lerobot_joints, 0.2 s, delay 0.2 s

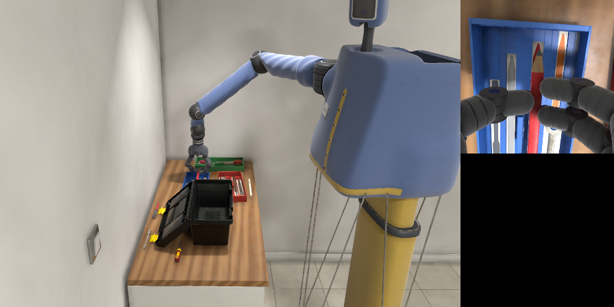R joints 87 76 -124 88 -55 -2 -68, 581 -757 72, -1 -4 -100, -99 16 0, 4, tips 0 -15 159, 15 12 160, -15 12 160. Torso joints 910. Base. Camera 718 1294 1061, -14 -91 -39, -99 15 1
{"j1.pos": 87.3, "j2.pos": 75.8, "j3.pos": -123.6, "j4.pos": 87.6, "j5.pos": -54.6, "j6.pos": -1.9, "j7.pos": -68.3, "grip.pos": 3, "thumb_x.pos": 0.0, "thumb_y.pos": -14.8, "thumb_z.pos": 158.7, "index_x.pos": 15.2, "index_y.pos": 11.8, "index_z.pos": 160.3, "middle_x.pos": -15.2, "middle_y.pos": 11.7, "middle_z.pos": 160.4, "t1.pos": 910.1, "forward.pos": 0.0, "left.pos": 0.0, "turn_left.pos": 0.0}

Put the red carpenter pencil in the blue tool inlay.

{"j1.pos": 87.1, "j2.pos": 75.8, "j3.pos": -123.6, "j4.pos": 87.8, "j5.pos": -53.9, "j6.pos": -2.4, "j7.pos": -68.1, "grip.pos": 0, "thumb_x.pos": 0.0, "thumb_y.pos": -10.2, "thumb_z.pos": 156.1, "index_x.pos": 15.2, "index_y.pos": 8.1, "index_z.pos": 158.7, "middle_x.pos": -15.2, "middle_y.pos": 8.0, "middle_z.pos": 158.7, "t1.pos": 909.0, "forward.pos": 0.0, "left.pos": 0.1, "turn_left.pos": 0.0}
